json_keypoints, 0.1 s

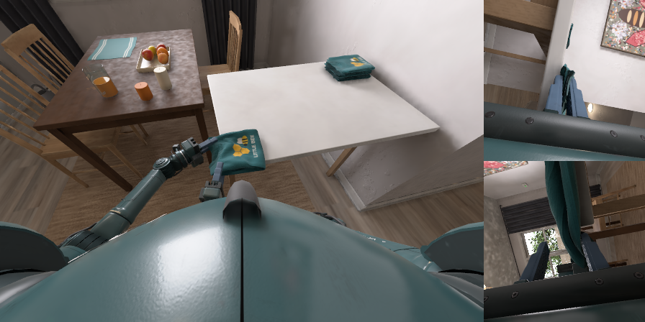R 408 72 803, 99 -12 0, 0 -1 -100, 49. L 555 110 787, 62 -79 -1, 0 -1 100, 8. Base. Head 0 54. Camera 102 0 1286, 58 0 -81, 0 -100 0
{"right": {"points": [288.7, 85.8, 803.4, 407.9, 72.2, 838.0, 407.8, 71.3, 768.7]}, "left": {"points": [480.8, 204.6, 787.8, 555.0, 110.2, 801.0, 555.0, 110.4, 773.2]}, "base": [0.0, 0.0, 0.000], "head": [0.001, 0.948]}

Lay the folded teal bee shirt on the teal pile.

{"right": {"points": [291.7, 86.8, 803.4, 410.9, 73.2, 836.5, 410.8, 72.3, 770.2]}, "left": {"points": [481.1, 204.8, 788.0, 555.3, 110.4, 800.3, 555.3, 110.6, 774.2]}, "base": [0.0, -0.1, 0.000]}
